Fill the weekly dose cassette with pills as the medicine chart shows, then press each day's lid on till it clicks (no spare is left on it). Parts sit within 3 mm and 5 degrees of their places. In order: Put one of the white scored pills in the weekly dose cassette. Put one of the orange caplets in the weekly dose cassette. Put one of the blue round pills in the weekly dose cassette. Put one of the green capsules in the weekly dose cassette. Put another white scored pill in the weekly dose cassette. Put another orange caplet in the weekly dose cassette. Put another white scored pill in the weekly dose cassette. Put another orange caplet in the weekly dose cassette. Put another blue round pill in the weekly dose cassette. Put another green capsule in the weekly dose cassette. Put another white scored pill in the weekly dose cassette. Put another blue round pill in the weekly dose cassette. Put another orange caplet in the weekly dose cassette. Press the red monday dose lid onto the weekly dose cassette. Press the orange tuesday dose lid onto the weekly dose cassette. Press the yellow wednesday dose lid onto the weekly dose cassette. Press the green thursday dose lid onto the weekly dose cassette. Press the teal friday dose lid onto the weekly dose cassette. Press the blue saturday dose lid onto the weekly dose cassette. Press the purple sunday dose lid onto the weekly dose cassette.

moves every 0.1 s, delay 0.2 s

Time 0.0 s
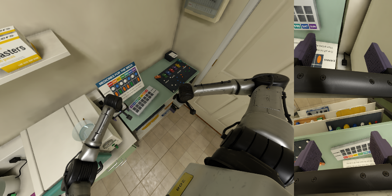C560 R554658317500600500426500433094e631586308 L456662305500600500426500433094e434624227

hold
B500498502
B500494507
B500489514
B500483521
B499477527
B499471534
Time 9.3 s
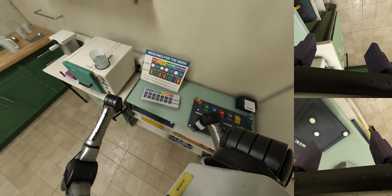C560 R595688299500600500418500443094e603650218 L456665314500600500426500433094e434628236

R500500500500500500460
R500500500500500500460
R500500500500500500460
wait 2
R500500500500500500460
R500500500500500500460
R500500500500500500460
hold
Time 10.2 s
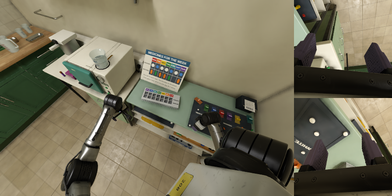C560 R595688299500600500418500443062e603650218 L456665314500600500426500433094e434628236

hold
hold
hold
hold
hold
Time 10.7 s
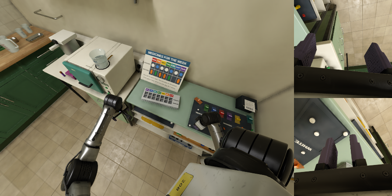C560 R595688299500600500418500443027e603650218 L456665314500600500426500433094e434628236

R500501501
R499503501
R498507502
R497511504
R495516506
R494521508499500500500
R493525508
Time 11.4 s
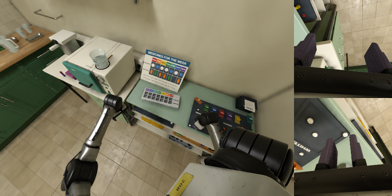C560 R594691300500600500418500443027e602651219 L456665314500600500426500433094e434628236

R493526509
R494524508
R496519506
R498514504
R499509501
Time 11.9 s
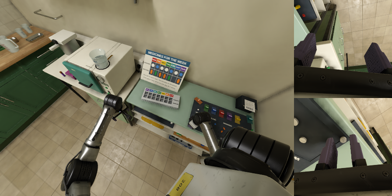C560 R590704304500600499418499443027e599654224 L456665314500600500426500433094e434628236

R499505500
R500502500
hold
hold
R500500500
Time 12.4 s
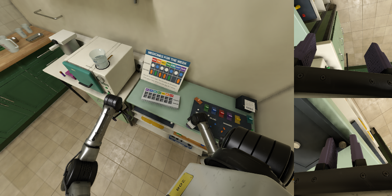C560 R590709305500600499418500443027e598655225 L456665314500600500426500433094e434628236

R500500500500500500482
hold
hold
hold
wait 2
R500497500500500500495
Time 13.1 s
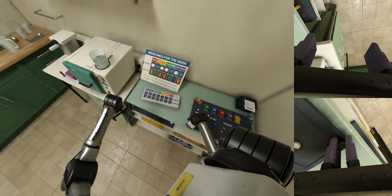C560 R590709305500600499418500443013e598655225 L456665314500600500426500433094e434628236

R500492500e498501498
R498484502
R495475507
R489473517
R479479531
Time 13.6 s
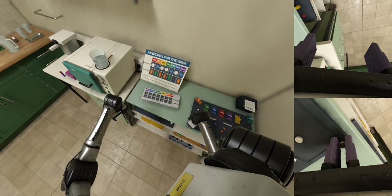C560 R589703306500600499418500443012e598655225 L456665314500600500426500433094e434628236

R470487543
R465494550
R464499554e475512557
R463500554
R462500554
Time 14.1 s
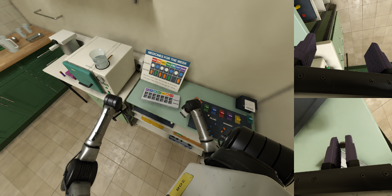C560 R576695326500600499418500443012e594660245 L456665314500600500426500433094e434628236

R464502553
R469507547
R477514534
R486518520
R494517508
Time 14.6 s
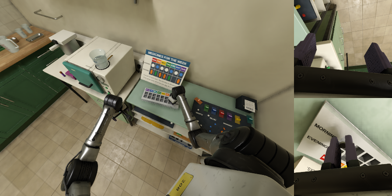C560 R557698354500600499418499443012e580662274 L456665314500600500426500433094e434628236

R499512501
hold
hold
hold
hold
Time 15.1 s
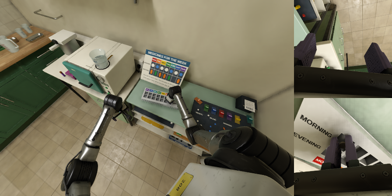C560 R554704357500600499418500443012e576661279 L456666314500600500426500433094e434628236

R500500500500500500510
R500500500500500500509
hold
hold
R500498500
R500492500
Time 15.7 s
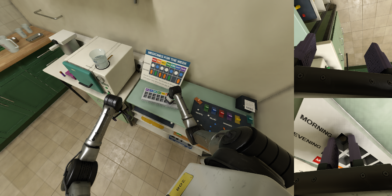C560 R555704357500600499418500443021e576661279 L456666314500600500426500433094e434628236

R505486497
R515482492
R529484484500501500500
R542490476500503500500e524502473
R551496471500505500500e526501467
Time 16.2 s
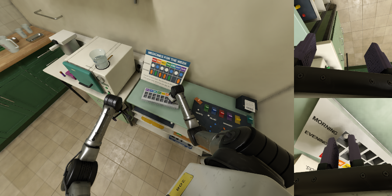C560 R559697355500600500418500443021e579661278 L456665314500600500426500433094e434628236

R553499469500506500500e527499465
R554500470500507500500e526497466
R555500470500507500500e524495467
R555500470500507500500
R554501470500507500500
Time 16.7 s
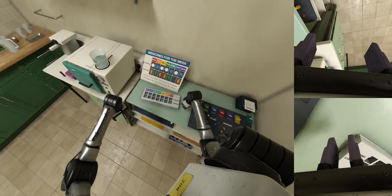C560 R586695339500600500412500452021e593661261 L456665314500600500426500433094e434628236

R554501470500507500500
R554500470500507499500
R554500469499507499500
R554500469500508500500e514489476
R554500470500507500500e513490478
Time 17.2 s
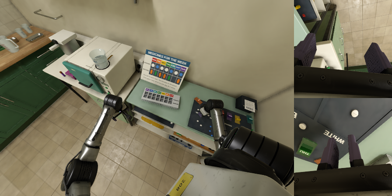C560 R616695323500600500407500464021e605656243 L456665314500600500426500433094e434628236

R554500470500507500500e514488481
R554501470500506500500e515487483
R553502471500505499500
R546506474
R535512480500501500500
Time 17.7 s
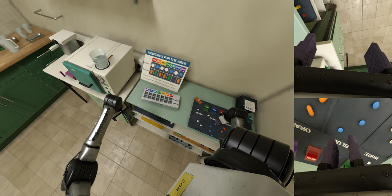C560 R646696306499600500403499476021e613650232 L456665314500600500426500433094e434628236

R522517488
R509516495
R502512499
hold
hold
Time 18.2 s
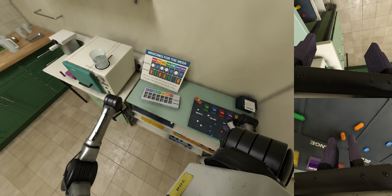C560 R659703298499600500403499477021e617646229 L456665314500600500426500433094e434628236

hold
hold
R499503500500501500496
R500506500
R500509500500501500500
R500511500500501499500
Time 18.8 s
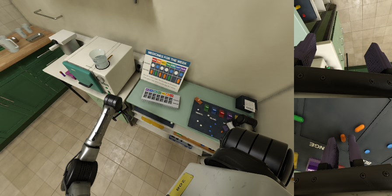C560 R659704298500600500402500478021e617646230 L456665314500600500426500433094e434628236

R500510501
R500508500500501500500
hold
hold
hold
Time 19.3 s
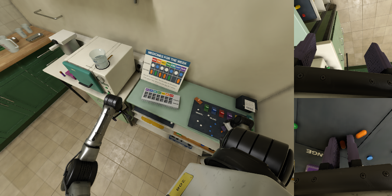C560 R659709298500600500402500480017e616647231 L456665314500600500426500433094e434628236

R500500500500500500483
hold
hold
hold
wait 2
R500496500
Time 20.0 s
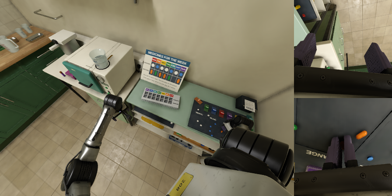C560 R659709298500600500402500480009e616647231 L456665314500600500426500433094e434628236

R500490500
R497481502
R491472506500499500500e500499497
R479472514500496500500
R463481524499492500500
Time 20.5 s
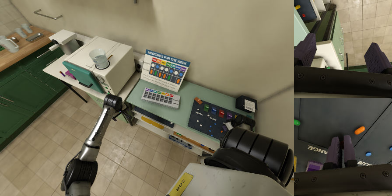C560 R659705299500600500402500480008e616647230 L456665314500600500426500433094e434628236

R452490531499488500500
R447496535500483501500
R445499537500480501500e493509522
R445500536500480501500e493510526
R445500537500480500500e494509528
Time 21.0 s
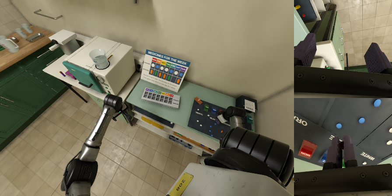C560 R639695312500600500407500462008e614649234 L456665314500600500426500433094e434628236

R445500536500479500500e494507532
R445500536500479501500e493506535
R445500536500480501500e491506537
R445500537500480500500e489505540
R445500537500480500500e486503542
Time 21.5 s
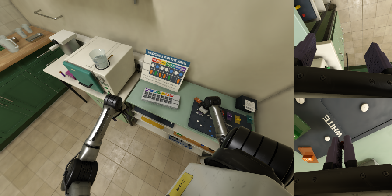C560 R609695332500600500429500430008e611653250 L456665314500600500426500433094e434628236

R446500536500480501500e483502543
R445500536501480501500e480501543
R446500535501483500500e476500543
R447502535500488500500e470499542
R455507530500493501500e469499534
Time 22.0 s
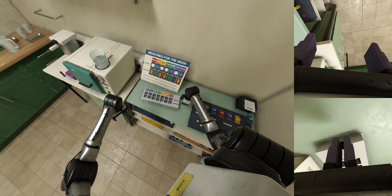C560 R579696352500600500460500408008e603655274 L456666314500600500426500433094e434628236

R466514522
R480518512
R492517504
R498511501
R500505500
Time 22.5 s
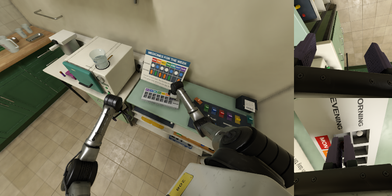C560 R558701366500600500472500404008e588655290 L456666314500600500426500433094e434628236

hold
hold
hold
R501500499500500500516
hold
R500500500
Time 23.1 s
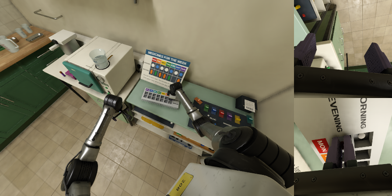C560 R557704366500600500471500404008e587655290 L456666314500600500426500433094e434628236

hold
hold
hold
R500497500
R500490500
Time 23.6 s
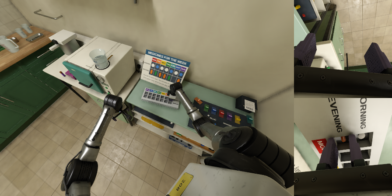C560 R557704366500600500471500404024e587655290 L456666314500600500426500433094e434628236

R506484495
R516481487
R529485476
R541492466500499500500
R548497461500497500500e537498458
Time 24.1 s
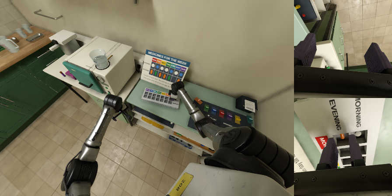C560 R560698363500600500471500404024e592655287 L456665314500600500426500433094e434628236

R550500458499497500500e536495454
R550501458499497500500e535491454
R550500459500497499500e533488453
R550500459500498499500
R550501458500498500500
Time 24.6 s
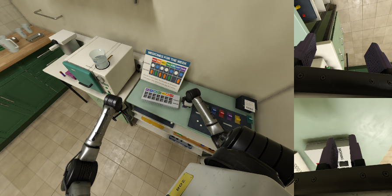C560 R585696343499600500475500403024e611652265 L456665314500600500426500433094e434628236

R550501458500497500500
R550500458499497500500e520478455
R549501460499498500500e515479457
R548502460500498500500e513477459
R543506464e509480466
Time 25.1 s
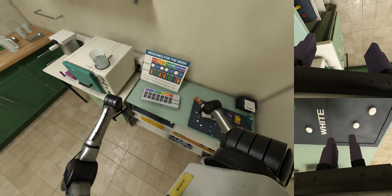C560 R612695320500600500480500402024e625642240 L456665314500600500426500433094e434628236

R534513472e503488477
R520518483
R508517493
R502512498
R500505501
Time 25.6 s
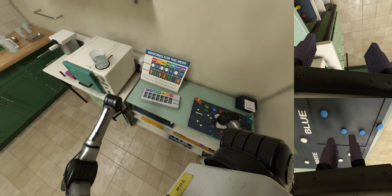C560 R632700303500600500482500402024e629634224 L456665314500600500426500433094e434628236

hold
R500500500
hold
R500501500
R500503500
R500507500
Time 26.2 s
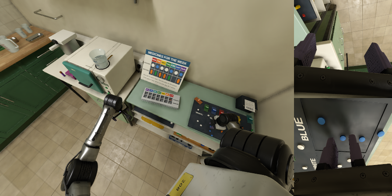C560 R633704303500600500482500402024e628635224 L456665314500600500426500433094e434628236

R500511500
R500512500
R500509500
R500505500
hold
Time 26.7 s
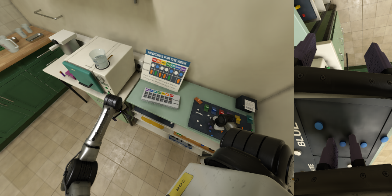C560 R633708303500600500482500402024e627636225 L456665314500600500426500433094e434628236

hold
R500500500500500500483
hold
hold
hold
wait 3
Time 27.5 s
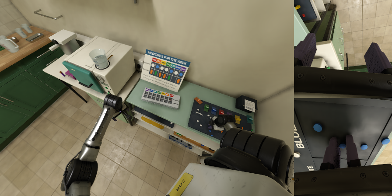C560 R633709303500600500482500402012e627636226 L456665314500600500426500433094e434628236

hold
R500499500500500500495
R500494500
R499488501
R494479504
R486473508e502498501
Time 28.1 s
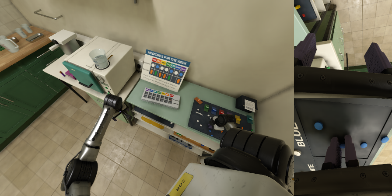C560 R633707303500600500482500402011e627636225 L456665314500600500426500433094e434628236

R471476516e498506510
R456483524e494514520
R447490530e489520530
R444495532e485523535
R444499532e481524538
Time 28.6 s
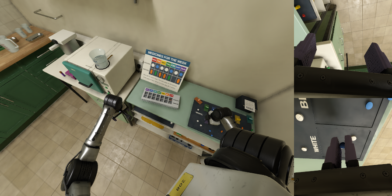C560 R618696311500600500482500402011e627637229 L456665314500600500426500433094e434628236

R444500532e478523540
R444500532e475521541
R444500532e471520541
R444500531e468518541
R444500531e466515541
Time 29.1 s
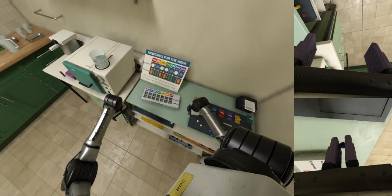C560 R587695329500600500482500402011e617650250 L456665314500600500426500433094e434628236

R445501533e463512542
R446502534e460509541
R450504534e461506539
R456507534e462502537
R468511532
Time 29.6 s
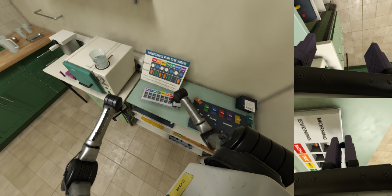C560 R558696347500600500482500402011e597658272 L456665314500600500426500433094e434628236

R480514526
R492515515
R498512506
R500507501
hold
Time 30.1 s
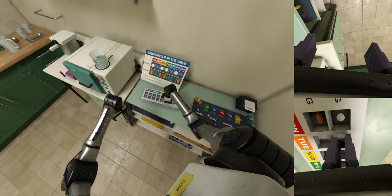C560 R545703360500600500482500402011e583657287 L456666314500600500426500433094e434628236

hold
hold
R500500499500500500510
R500500499500500500509
hold
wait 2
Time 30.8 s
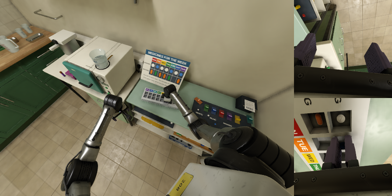C560 R545704360500600500482500402011e582657287 L456666314500600500426500433094e434628236

hold
R500499500
R500494500
R503488499
R512483495
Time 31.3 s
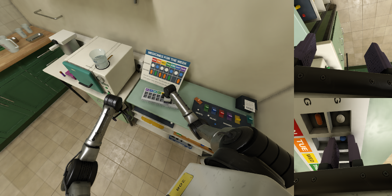C560 R545703360500600500482500402020e582657287 L456666314500600500426500433094e434628236

R524482488
R539487480
R550494473500501500500e536499469
R555498470499502500500e537497463
R556500470499503500500e536494462
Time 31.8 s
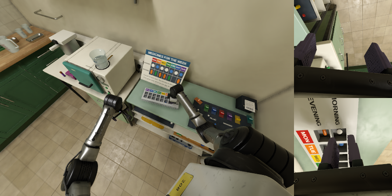C560 R558696353500600500482500402020e592657282 L456665314500600500426500433094e434628236

R556500471500504500500e534491462
R555501470500504500500e532489461
R556501470500503499500e529487461
R556500471500503499500e526486463
R556500471500503500500e523484463
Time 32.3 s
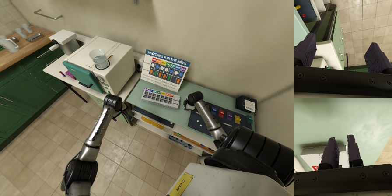C560 R588695337500600500476500403020e611653261 L456665314500600500426500433094e434628236

R555500470500503500500e520483465
R555500470500504500500e518482467
R556501470500504500500e516482469
R557500470500503500500e515481471
R556500470499503499500e513481474
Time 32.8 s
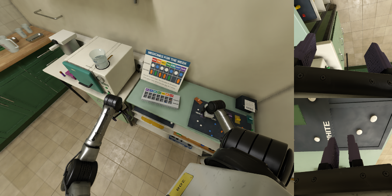C560 R618695321500600500470500405020e623644241 L456665314500600500426500433094e434628236

R556500471500503499500e511482478
R556500471500504500500e510483480
R555500470500504500500e510483483
R555500470e510484487
R555501471500502499500e509485491
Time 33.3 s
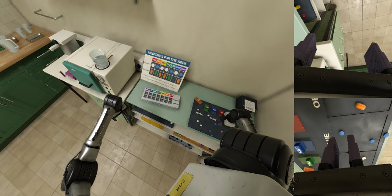C560 R649695304500600500464500407020e630634227 L456665314500600500426500433094e434628236

R552503472e509487496
R542509478e506492501
R531515484e503499505
R516516492500500500500
R505514497
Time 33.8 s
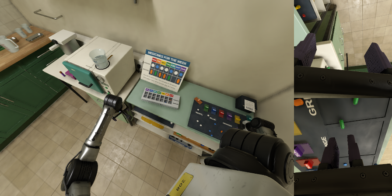C560 R676698290500600500462500408020e634627224 L456666314500600500426500433094e434628236

R500509500
hold
hold
hold
R499502500
R499505500500499500500
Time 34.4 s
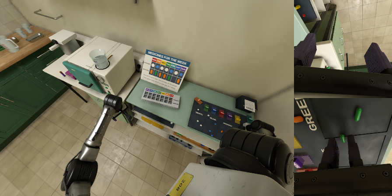C560 R678703289500600500462500408020e634628226 L456665314500600500426500433094e434628236

R500509500500498500500
R500512501
R499510501500499500500
R499506500
R501503500
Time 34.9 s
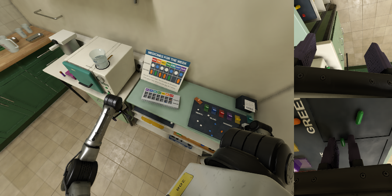C560 R678707289500600500463500407020e634630227 L456665314500600500426500433094e434628236

R501501500
hold
hold
R500500499500500500480
R500500500
hold
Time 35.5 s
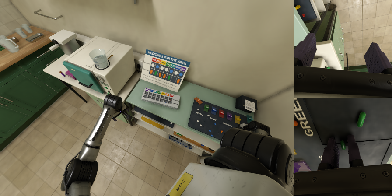C560 R678708289500600500464500407020e634630228 L456665314500600500426500433094e434628236

hold
hold
hold
R500499500
R500494500
R499488500
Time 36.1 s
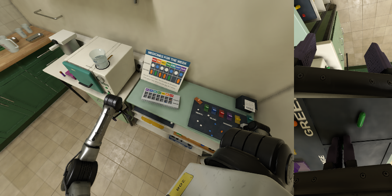C560 R678708289500600500464500407007e634630228 L456665314500600500426500433094e434628236

R493479505
R485474511
R471477521
R458485529e496507504
R450492535500499500500e493514511
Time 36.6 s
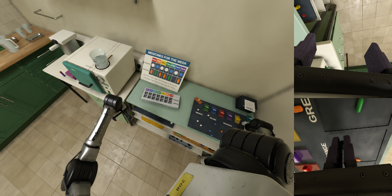C560 R675700291500600500464500407007e635627225 L456665314500600500426500433094e434628236

R448497537e493516517
R449499537500499501500e493516521
R449500537500499501500e492517525
R448500537500499500500e490518528
R448500537500498500500e489518531
